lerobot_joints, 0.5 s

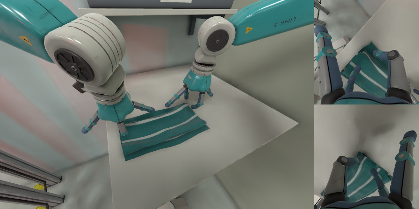R joints 71 43 -89 98 -109 66 60, 449 -165 39, 9 2 -100, -97 -23 -9, 33, tips 0 -24 123, 93 0 111, 0 23 123, -95 0 110. L joints 82 27 -102 110 -120 72 126, 369 75 49, 24 7 -97, 92 29 25, 44, tips 0 29 123, 95 0 110, 0 -29 123, -96 0 108. Torso joints 497. Base. Head -6 42. Camera 160 -9 297, 74 -8 -67, -10 -99 0
{"right_j1.pos": 70.8, "right_j2.pos": 43.0, "right_j3.pos": -89.2, "right_j4.pos": 97.9, "right_j5.pos": -108.6, "right_j6.pos": 65.7, "right_j7.pos": 60.5, "right_grip.pos": 26, "right_thumb_x.pos": 0.0, "right_thumb_y.pos": -23.6, "right_thumb_z.pos": 123.0, "right_index_x.pos": 93.3, "right_index_y.pos": 0.0, "right_index_z.pos": 111.1, "right_middle_x.pos": 0.0, "right_middle_y.pos": 23.1, "right_middle_z.pos": 123.1, "right_ring_x.pos": -95.0, "right_ring_y.pos": 0.0, "right_ring_z.pos": 109.7, "left_j1.pos": 82.4, "left_j2.pos": 26.9, "left_j3.pos": -101.6, "left_j4.pos": 110.3, "left_j5.pos": -119.6, "left_j6.pos": 72.0, "left_j7.pos": 126.1, "left_grip.pos": 35, "left_thumb_x.pos": 0.0, "left_thumb_y.pos": 28.9, "left_thumb_z.pos": 122.7, "left_index_x.pos": 95.2, "left_index_y.pos": 0.0, "left_index_z.pos": 109.6, "left_middle_x.pos": 0.0, "left_middle_y.pos": -28.8, "left_middle_z.pos": 123.0, "left_ring_x.pos": -96.5, "left_ring_y.pos": 0.0, "left_ring_z.pos": 108.4, "t1.pos": 497.2, "forward.pos": 0.0, "left.pos": 0.0, "turn_left.pos": 0.0, "pan.pos": -6.0, "tilt.pos": 42.1}

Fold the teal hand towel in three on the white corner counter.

{"right_j1.pos": 72.0, "right_j2.pos": 34.7, "right_j3.pos": -87.9, "right_j4.pos": 79.5, "right_j5.pos": -93.5, "right_j6.pos": 73.6, "right_j7.pos": 45.9, "right_grip.pos": 23, "right_thumb_x.pos": 0.0, "right_thumb_y.pos": -22.0, "right_thumb_z.pos": 122.8, "right_index_x.pos": 96.1, "right_index_y.pos": 0.0, "right_index_z.pos": 108.4, "right_middle_x.pos": 0.0, "right_middle_y.pos": 21.9, "right_middle_z.pos": 122.9, "right_ring_x.pos": -94.7, "right_ring_y.pos": 0.0, "right_ring_z.pos": 109.5, "left_j1.pos": 82.4, "left_j2.pos": 26.9, "left_j3.pos": -101.6, "left_j4.pos": 110.3, "left_j5.pos": -119.6, "left_j6.pos": 72.0, "left_j7.pos": 126.1, "left_grip.pos": 35, "left_thumb_x.pos": 0.0, "left_thumb_y.pos": 28.8, "left_thumb_z.pos": 122.7, "left_index_x.pos": 96.6, "left_index_y.pos": 0.0, "left_index_z.pos": 108.2, "left_middle_x.pos": 0.0, "left_middle_y.pos": -28.7, "left_middle_z.pos": 123.1, "left_ring_x.pos": -96.4, "left_ring_y.pos": 0.0, "left_ring_z.pos": 108.5, "t1.pos": 497.2, "forward.pos": 0.1, "left.pos": 0.0, "turn_left.pos": 0.0, "pan.pos": -6.0, "tilt.pos": 42.0}
